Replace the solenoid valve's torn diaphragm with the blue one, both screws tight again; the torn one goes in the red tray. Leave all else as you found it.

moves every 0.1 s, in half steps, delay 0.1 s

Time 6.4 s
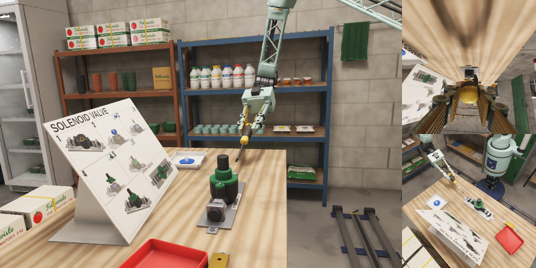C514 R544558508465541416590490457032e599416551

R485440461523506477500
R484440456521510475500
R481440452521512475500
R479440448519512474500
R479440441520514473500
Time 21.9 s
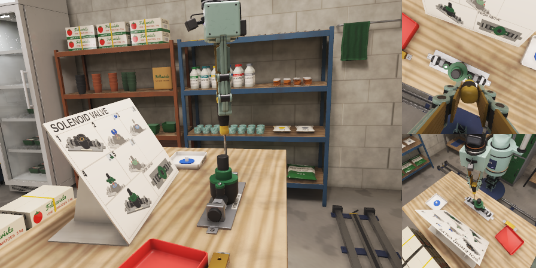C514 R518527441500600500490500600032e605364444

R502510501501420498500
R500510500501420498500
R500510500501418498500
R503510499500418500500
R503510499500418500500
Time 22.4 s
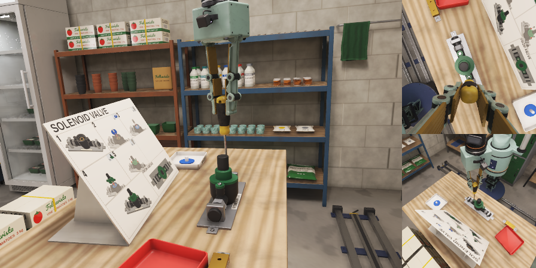C514 R518527441500600500423500564032e605364444

R503510499501418498500
R503510499501420498500
R502510501501420498500
R502510501501418498500
R502510501501418498500
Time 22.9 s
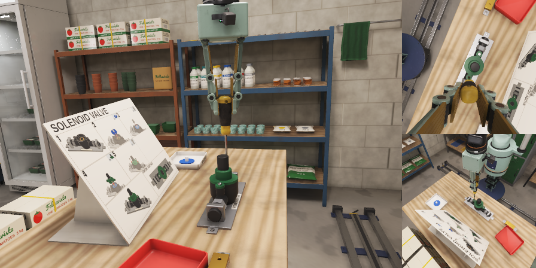C514 R518527441499600500400499492032e606364443

R503510499501418498500
R503510499501418498500
R502510501501418498500
R502510501499420497500
R502510501499422497500
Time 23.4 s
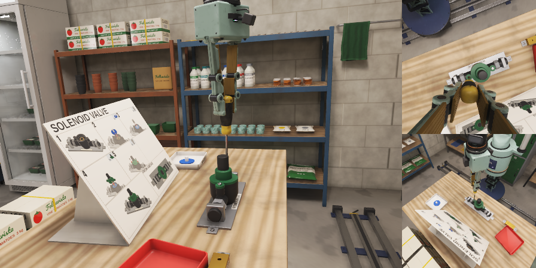C514 R518527441499600500435500424032e606363443

R502510501501430498500
R502510501501446498500
R502510501501474498500
hold
R500510500501500498500
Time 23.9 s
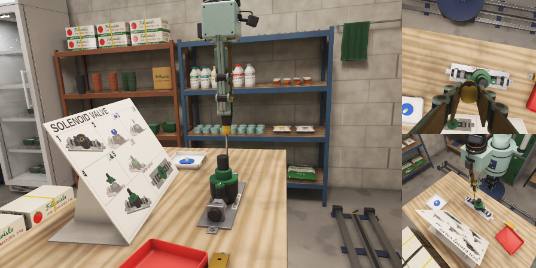C514 R518527441499600500476500403032e606363444

hold
R500504500
R500492500
R500484500501516498500
R498486499500548500500
R498496499500572500500
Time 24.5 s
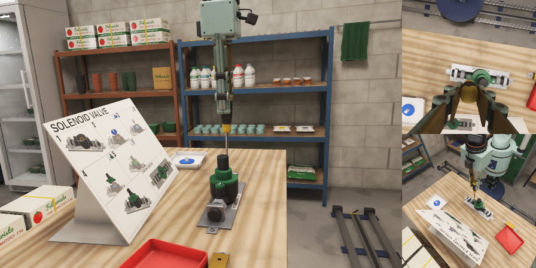C514 R518525441500600500471500404032e607363443

R500500500500580500500
R499500502500578500500
R499500502500578500500
R497500501500578500500
R498500499502578501500
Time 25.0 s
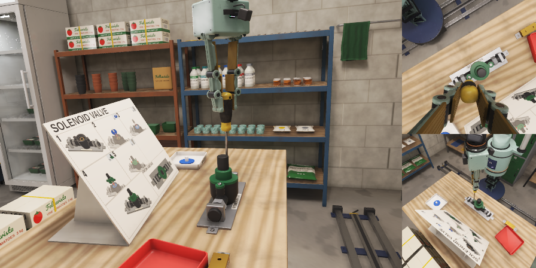C514 R518525441500600500415500448032e607363444

R500500500502580501500
R500500500500580500500
R499500502500578500500
R499500502500580500500
R502500501500580500500
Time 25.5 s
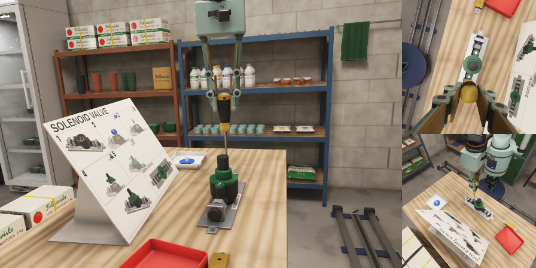C514 R518525441500600500402500521032e607363443

R502498501500580500500
R500500500500580500500
R500500500500580500500
R499500502500580500500
R502500501500580500500
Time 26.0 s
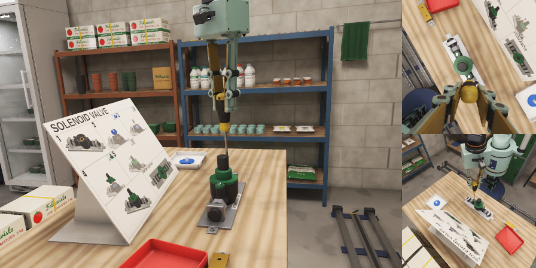C514 R518525441500600500444500583032e607363444

R502500501500578500500
R502500501502580501500
R500500500502580501500
R500500500500578500500
R502500501500580500500
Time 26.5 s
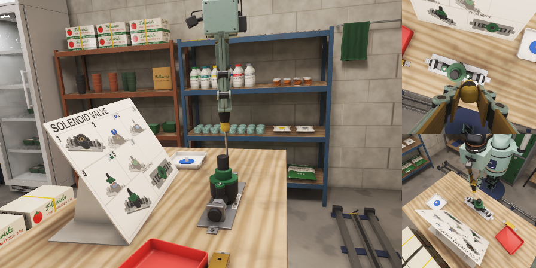C514 R518525442500600501518499598032e607363444

R503500499500580500500
R501500498500580500500
R500500500500580500500
R500500500500578500500
R501500498500578500500
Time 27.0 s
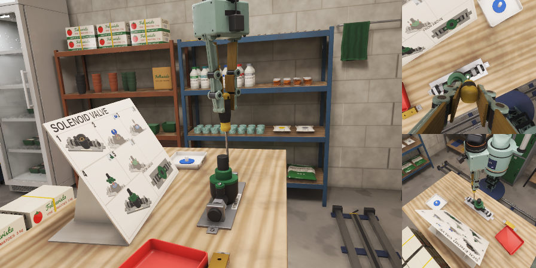C514 R518525442501600501581499558032e607363444

R501500498500580500500
R501500498502580501500
R500502500502580501500
R500502500499580502500
R500500500499578502500
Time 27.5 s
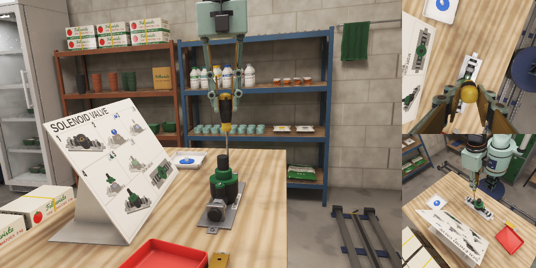C514 R518526441500600501599500485032e607363443

R501500498500572500500
R501500498500562500500
R500500500500538500500
hold
R498500499500502500500
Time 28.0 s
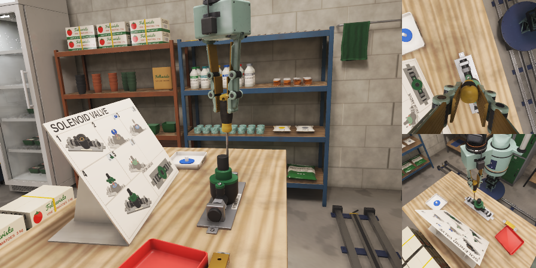C514 R519526441500600500573500432032e607363444

hold
R500500500
hold
R500504500
R500508500500494500500
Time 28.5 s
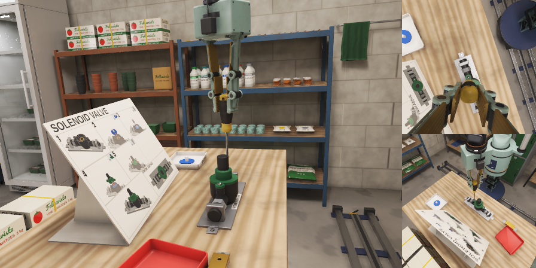C514 R518526441500600500573500431032e607363444

R500508500500466500500
R502504501500436500500
R500506500499422497500
R499506502499420497500
R500506500499420497500
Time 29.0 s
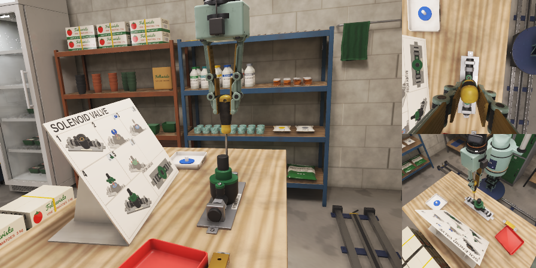C514 R518527441499600501596501473032e607363443

R500504500499420497500
R498504499499420497500
R498504499499420497500
R501504498499420497500
R501504498501420498500
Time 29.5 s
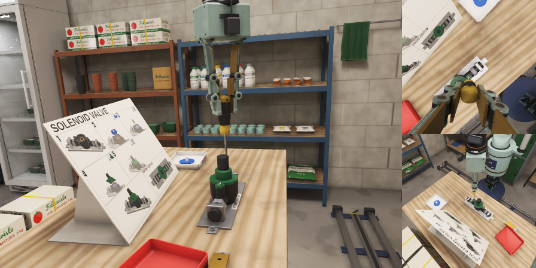C514 R518527441499600500588500547032e606364443

R501504498499420497500
R502504501499420497500
R502502501499420497500
R502502501501420498500
R500502500501420498500
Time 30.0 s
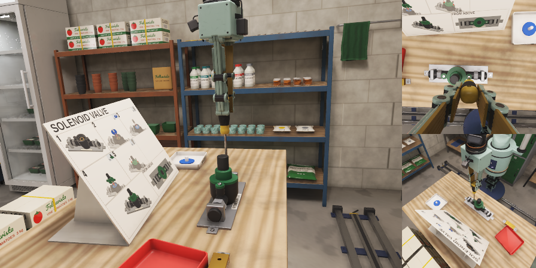C514 R518527441499600500530500595032e606363444

R500502500501420498500
R500502500501420498500
R500502500501420498500
R500502500501420498500
R500502500501420498500
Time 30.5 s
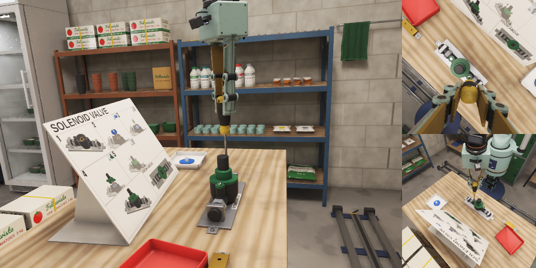C514 R518527441500600500455500589032e606364443

R502502501501420498500
R502502501500420500500
R502502501500420500500
R500502500501420498500
R498502499499420497500
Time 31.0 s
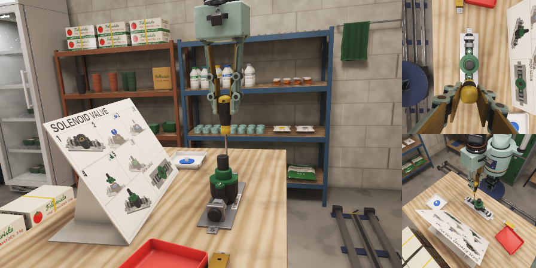C514 R518527441499600500406499533032e607363444

R500502500499420497500
R502502501499422497500
R502502501501422498500
R500502500499420497500
R500502500499420497500
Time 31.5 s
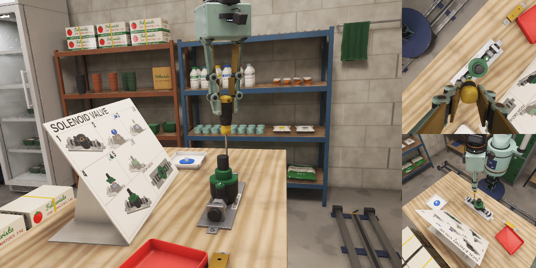C514 R518527441499600500409499458032e607363443

R500502500501420498500
R500502500501420498500
R500502500501424498500
R500502500502432497500
R502502501501452498500
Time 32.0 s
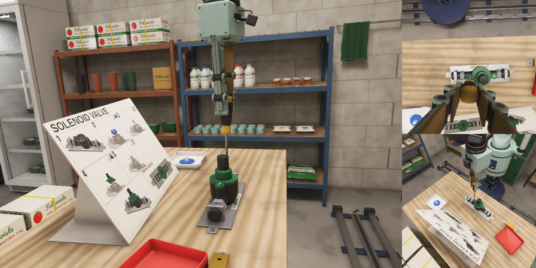C514 R518527441499600500462500408032e607363444

R502502501501480498500
hold
R499502502502500497500
hold
hold
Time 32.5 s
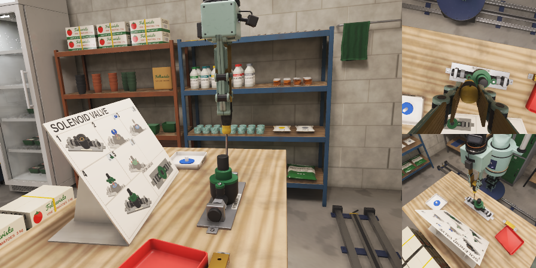C514 R518527441500600500477500403032e606363444

R500496500
R499488497
R498484499501522498500
R500490500500556500500
R499498502500574500500
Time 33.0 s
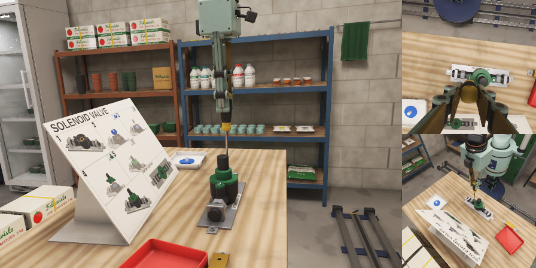C514 R518525441500600500464501407032e607363443

R500500500500578500500
R499500502500580500500
R499500502502580501500
R500500500502578501500
R500500500500578500500
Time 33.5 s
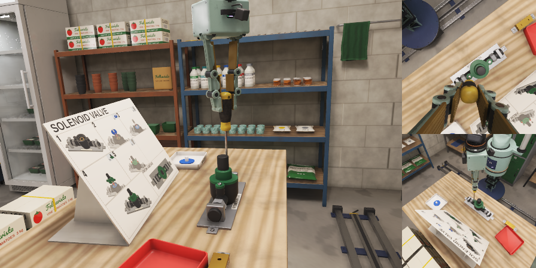C514 R518525441500600501410501457032e607363444

R502498501500580500500
R502500501500580500500
R500500500500580500500
R500500500500580500500
R500500500500580500500
